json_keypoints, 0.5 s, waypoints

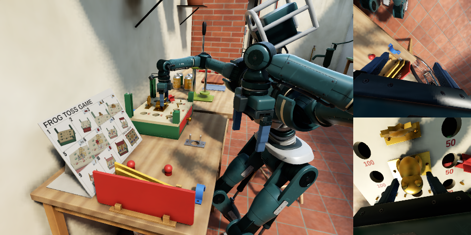R 409 -405 130, 0 0 -100, -50 -87 0, 68. L 319 314 280, 0 0 -100, 0 100 0, 110. Base. Camera 633 776 563, -22 -89 -40, -97 24 1
{"right": {"points": [408.7, -405.3, 250.2, 430.5, -366.9, 130.2, 386.5, -443.7, 130.2]}, "left": {"points": [318.4, 313.3, 400.3, 318.8, 378.8, 280.6, 319.0, 248.9, 280.0]}, "base": [0.0, 0.0, 0.000]}

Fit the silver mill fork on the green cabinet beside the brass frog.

{"right": {"points": [394.0, -388.9, 305.6, 413.1, -345.3, 185.4, 373.1, -433.1, 185.9]}, "left": {"points": [318.4, 313.4, 400.2, 318.8, 379.0, 280.6, 318.9, 249.1, 279.9]}, "base": [0.1, 0.2, 0.000]}
